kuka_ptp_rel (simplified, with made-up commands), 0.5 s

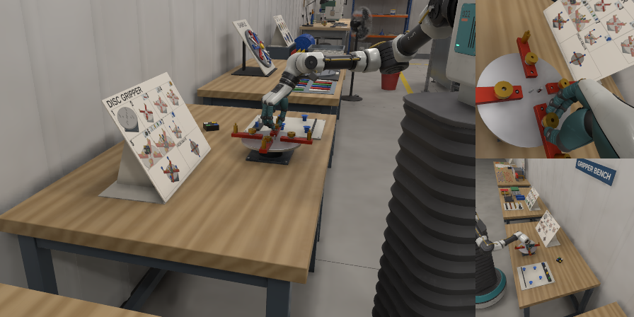R joints -5 60 102 70 -56 -19, 425 -443 912, -1 0 -100, 90 44 -1, 18, tips 14 29 124, 25 62 125, 6 62 125, -10 40 59, -21 40 53. Torso joints 412. Base. Camera 680 933 1327, -9 -93 -36, -100 9 1

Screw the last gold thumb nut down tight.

PTP_REL {A1 1.15, A2 -16.44, A3 6.83, A4 -45.19, A5 -15.98, A6 51.67}
GRIP(3.6)
SET_thumb({thumb_x 0.8, thumb_y 1.1, thumb_z 0.4})
SET_ring({ring_x 0.1, ring_y 0.5, ring_z -1.0})
SET_little({little_x -0.5, little_y 1.1, little_z -2.3})
